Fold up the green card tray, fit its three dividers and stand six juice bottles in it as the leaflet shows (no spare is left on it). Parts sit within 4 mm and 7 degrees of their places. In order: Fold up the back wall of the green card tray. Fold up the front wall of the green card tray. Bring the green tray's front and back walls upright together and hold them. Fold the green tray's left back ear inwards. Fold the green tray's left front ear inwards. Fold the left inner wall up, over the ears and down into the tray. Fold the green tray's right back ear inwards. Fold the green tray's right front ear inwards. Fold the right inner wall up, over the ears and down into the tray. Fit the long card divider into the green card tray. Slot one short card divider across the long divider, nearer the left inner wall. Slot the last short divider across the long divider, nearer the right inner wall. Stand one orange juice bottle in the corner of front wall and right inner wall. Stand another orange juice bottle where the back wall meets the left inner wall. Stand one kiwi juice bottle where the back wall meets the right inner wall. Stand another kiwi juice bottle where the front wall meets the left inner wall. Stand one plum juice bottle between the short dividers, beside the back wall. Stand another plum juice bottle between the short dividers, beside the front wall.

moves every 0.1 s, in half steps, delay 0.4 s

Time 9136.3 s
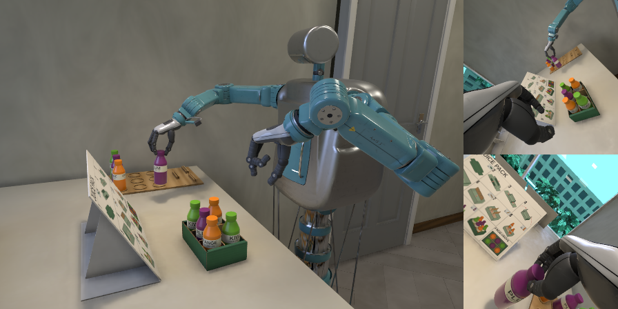C516 R434586557481598490415479452024t515524624i522565626m504562625e492537641 L521560419485598512577520439017t515476624i515430625m506457574e604552412

R570474410500480500500e472484439
R570474410501480498500e473488433
R572474411499480497500e477484426
R572474411498478499500
R570472410500478500500
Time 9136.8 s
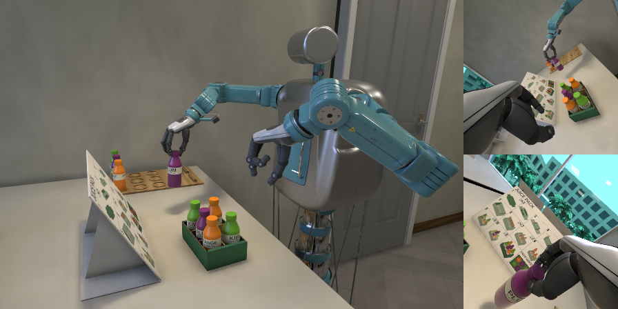C516 R452580533483598487425479438024t515524624i522565626m504562625e485534630 L521560419485598512577520439017t515476624i515430625m506457574e604552412

R569474412500478500500
R570476410500478500500e492486418
R572480411498480499500e498484414
R572486411498482499500e505490406
R567494415499482502500e509496411
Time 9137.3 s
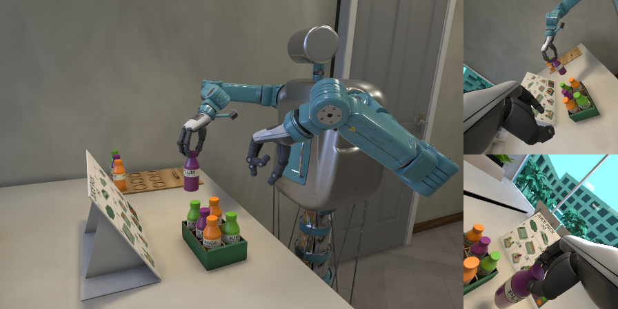C516 R471573509487598485438480425024t515524624i522565626m504562625e480531610 L521560419485598512577520439017t515476624i515430625m506457574e604552412

R561502423499482502500e513500421
R548518439498486499500e512508441
R536538455498490499500
R523548471
R513542482500496500500t503519495
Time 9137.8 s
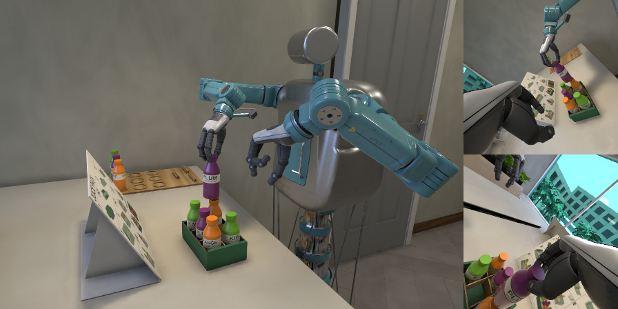C516 R489570486489598483452480415024t515524624i522565626m504562625e479528587 L521560419485598512577520439017t515476624i515430625m506457574e604552412

R505526494
R503510499
hold
hold
hold
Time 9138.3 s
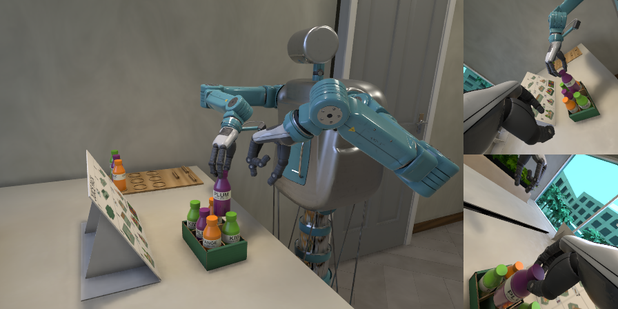C516 R496580477491598482458480412024t515524624i522565626m504561625e482533575 L521560419485598512577520439017t515476624i515430625m506457574e604552412

R497510501501500498500
R497524501504500497500
R497540501
R500546500
R500544500
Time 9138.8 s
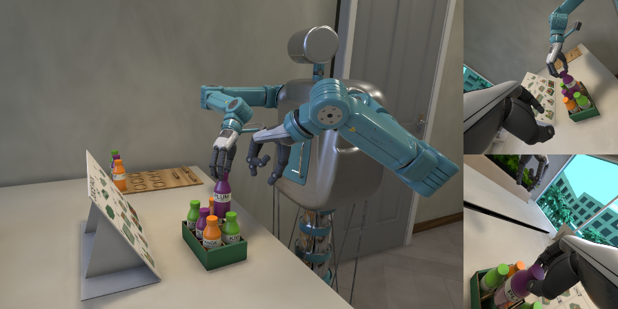C516 R497580477491598482458480412024t515524624i522565626m504561625e482534575 L521560419484598512577520439017t515476624i515430625m506457574e604552412

R500536500e503516495
R500538500
R500542500
R502548501
R502550501
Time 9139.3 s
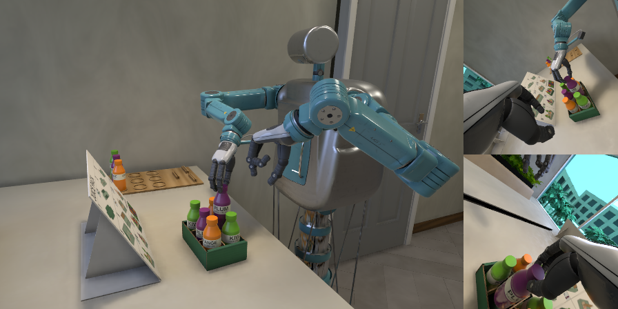C516 R496591477492598483458482411024t515524624i522565626m504561625e482540575 L521560419485598512577520439017t515476624i515430625m506457574e604552412

R499544502
R499530502
R500514500
hold
hold
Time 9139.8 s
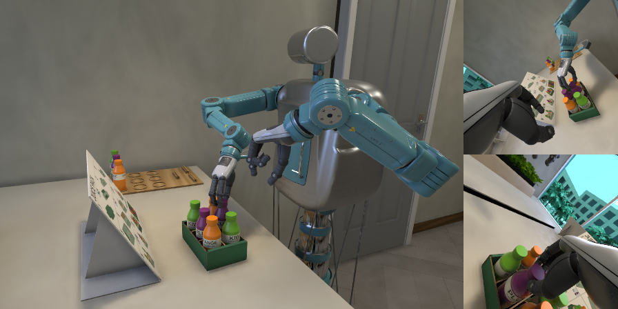C516 R496603477492598483458482411024t515524624i522565626m504561625e483547574 L521560419485598512577520439017t515476624i515430625m506457574e604552412

hold
R500500500t501510498i499493498m500498499
Rt501500500i500499500m500499500
Rt500499500i500501500m500501500
Rt500499500i500502500m500502500
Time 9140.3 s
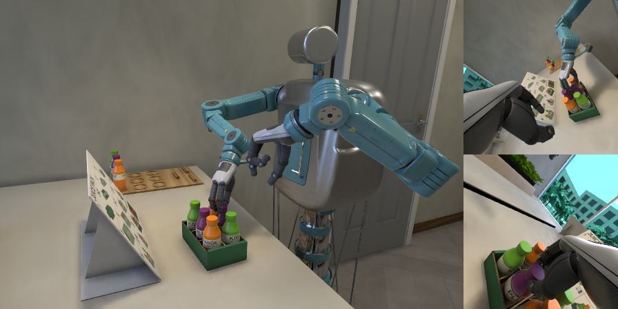C516 R496606477492598483458482411024t515524624i522565626m504561625e484550574 L521560419484598512577520439017t515476624i515430625m506457574e604552412

Rt500499500i500502500m500503500
Rt500498500i500503500m500503500
Rt500492500i500510500m500512500
Rt500489500i500513500m500515500
Rt500493500m500513500
Rt500498500m500507500
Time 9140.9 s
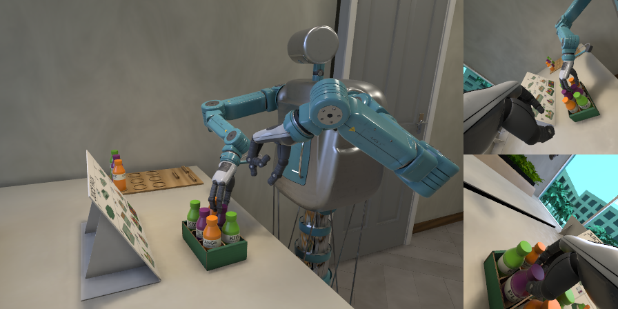C516 R496606477492598483458482411029t516522624i522567626m504564625e484551574 L521560419485598512577520439017t515476624i515430625m506457574e604552412

hold
Ri499500500
hold
hold
R500488500
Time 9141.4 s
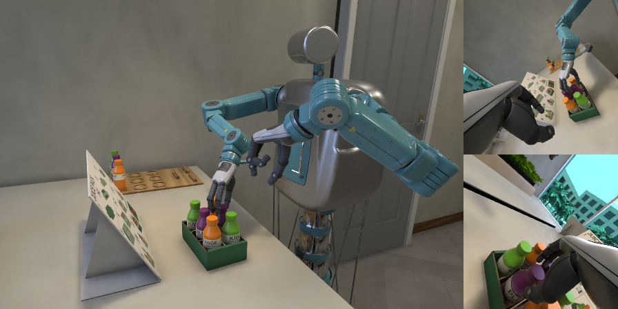C516 R496606477492598483458482411052t515512625i522580626m504579625e484550574 L521560419485598512577520439017t515476624i515430625m506457574e604552412

R500466500e496472500
R501448507
R506444519
R514446538
R520448562
R527450581e484464559
R531450589
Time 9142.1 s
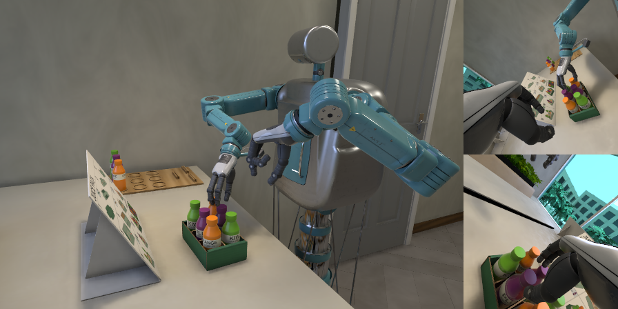C516 R496599478492598483458481411052t515513625i521580626m504580625e483546575 L521560419484598512577520439017t515476624i515430625m506457574e604552412

R528454581
R522466563
R512478538
R505492516
hold
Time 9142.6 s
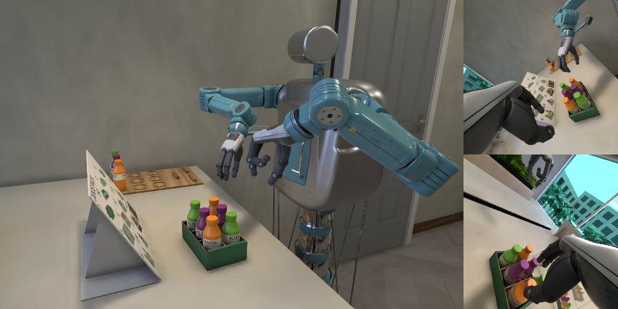C516 R503585496492598483458481411052t515513625i521580626m504580625e479538588 L521560419484598512576520439017t515476624i515430625m506457574e604552412

hold
hold
hold
hold
hold
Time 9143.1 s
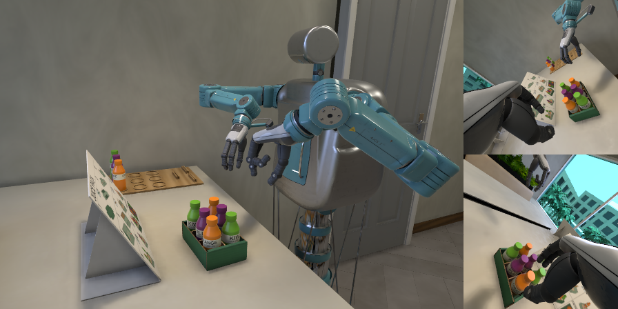C516 R505581503492598483458481411052t515513625i521580626m504580625e478535594 L521560419484598512577520439017t515476624i515430625m506457574e604552412

hold
hold
hold
hold
hold
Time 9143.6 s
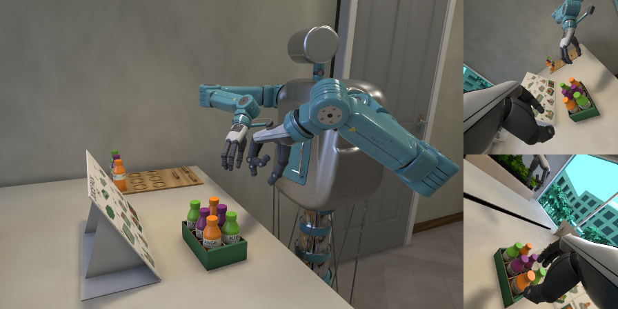C516 R505581503492598483458482411052t515513625i521580626m504580625e478535594 L521560419485598512577520439017t515476624i515430625m506457574e604552412

done
